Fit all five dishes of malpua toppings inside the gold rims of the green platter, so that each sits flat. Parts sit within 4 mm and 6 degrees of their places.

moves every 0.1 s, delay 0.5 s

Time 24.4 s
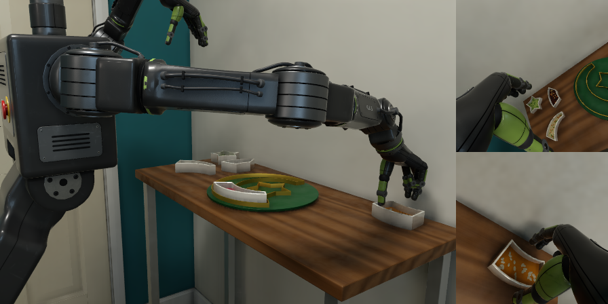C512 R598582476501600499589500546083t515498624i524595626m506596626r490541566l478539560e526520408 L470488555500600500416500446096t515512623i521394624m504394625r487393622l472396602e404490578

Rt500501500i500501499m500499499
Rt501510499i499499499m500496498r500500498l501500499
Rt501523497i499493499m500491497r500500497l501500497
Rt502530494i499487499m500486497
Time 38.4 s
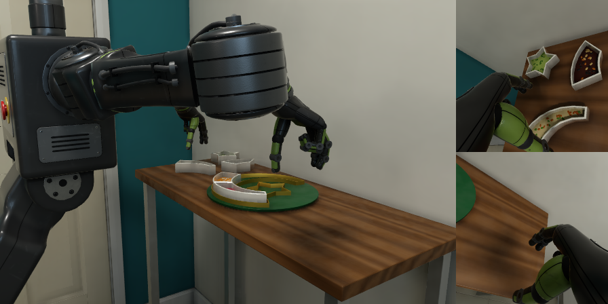C512 R534552443500600500592500539078t515500625i524593626m507593626r490541566l479539560e503507356 L472573592500600500463500407096t515512623i524395624m506394625r490460566l479461560e386529581

L499503499t500490501i500514501m500511500
L499512498t500488501i500515501m500512500
L498520498t500487501i500513500m500512500
L498523499t500488500i500509500m500512500
L498522500t500494500i500505500m500510500
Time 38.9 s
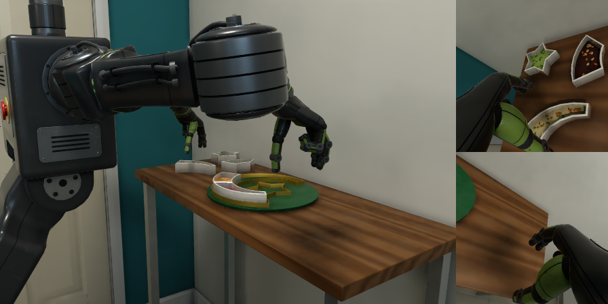C512 R534552443500600500592500539078t515500625i524593626m507593626r490541566l479539560e503507356 L472573592500600500463500407096t515512623i524395624m506394625r490460566l479461560e386529581

L499517500501500500500t500495500i500504500m500505500
L499511499t500488500i500512500m500512500
L500506499i500512500m500512500
L499503499t500489500i500512500m500512500
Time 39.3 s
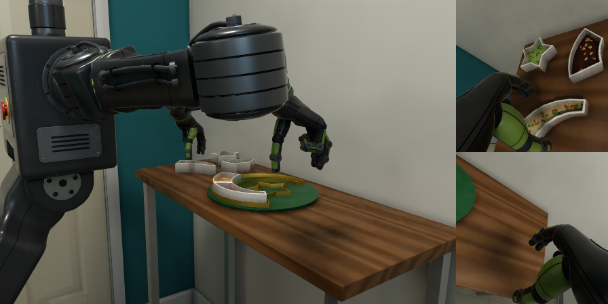C512 R534552443500600500592500539078t515500625i524593626m507593626r490541566l479539560e503507356 L472581592500600500464500407073t515498624i524411625m506408625r490460566l479461560e385532581

Lt500490500i500512500m500512500
L499499500t500490500i500505500m500510500
Lt500490500i500499500m500499500
Lt500497499i499503499m500502499l500500499
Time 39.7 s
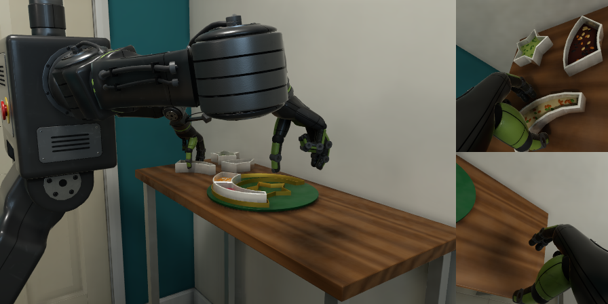C512 R534552443500600500592500539078t515500625i524593626m507593626r490541566l479539560e503507356 L472587592500600500463500407049t515486625i524423626m506421626r490460566l479461560e386535580

Lt501486496i499509498m500508497r500499498l500500498
Lt502477492i498517496m500517494r500500497l501500497
Lt503472491i498516496m500516494
Lt503470490i498517495m499517494r500500497l501499497
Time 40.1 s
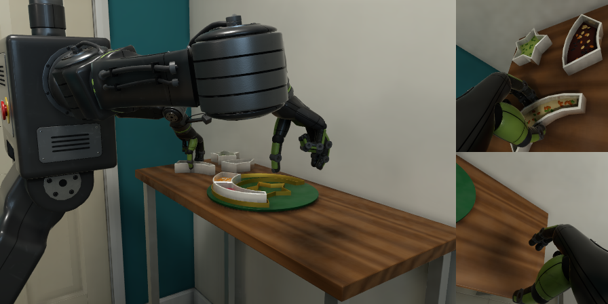C512 R534552443500600500592500539078t515500625i524593626m507593626r490541566l479539560e503507356 L472587592500600501463500407034t515479625i524430626m506430626r490460566l479461560e386535580

Lt503469490m499516494r500500497
Ll500500498
L498497499r500500497l500500498
hold
